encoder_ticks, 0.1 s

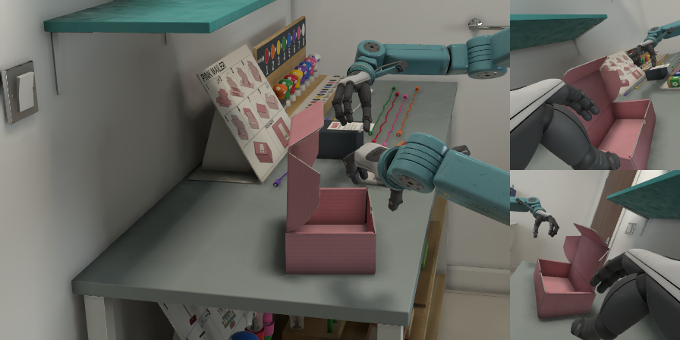R joints 50 54 -42 83 127 -64 -47, 500 -226 179, -13 59 -80, 54 72 44, 55, tips 15 12 125, 21 82 125, 4 82 126. L joints 13 53 -4 111 104 -56 -25, 442 225 179, 2 -59 -80, -70 56 -44, 63, tips 15 -8 124, 21 -86 126, 4 -86 125. Torso joints 322. Base. Camera 404 1591 653, 17 -94 -30, -99 -17 -3
2617,2665,1574,2994,3493,1322,1510,55,15,12,125,21,82,125,4,82,126,2200,2648,2006,3311,3234,1407,1766,63,15,-8,124,21,-86,126,4,-86,125,322,0,0,2048

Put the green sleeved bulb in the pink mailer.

2621,2661,1571,2994,3489,1324,1514,55,15,12,125,21,82,125,4,83,126,2201,2646,2007,3302,3239,1403,1758,63,15,-8,124,21,-86,126,4,-87,125,322,-6,-16,2052
